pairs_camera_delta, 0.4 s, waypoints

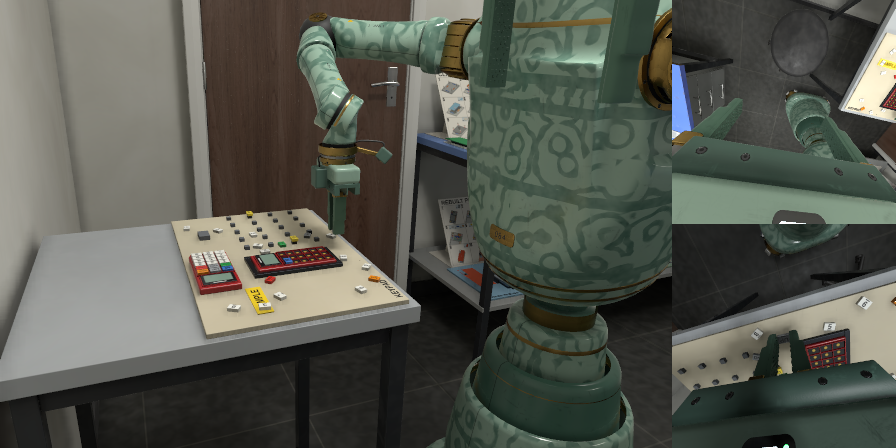R 0 3 985, -2 95 32, 32 31 -90, 16. L 152 -106 381, -2 94 33, -38 -31 87, 110. Base. Camera 372, 2 -95 -33

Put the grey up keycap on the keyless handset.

R: position x=-65 y=+19 z=-69 rotation rx=+0.1 ry=-2.4 rz=-0.8 grip=-3 | L: position x=-1 y=+1 z=-1 rotation rx=+0.1 ry=+0.0 rz=+0.0 | base forward=+0 left=+0 turn_left=+0.0
